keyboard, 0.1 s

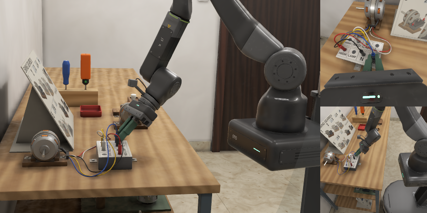R -106 425 1376, -62 70 -35, -49 0 87, 10. Camera 484, 1 23 97, 100 -4 0

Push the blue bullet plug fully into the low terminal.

> z12
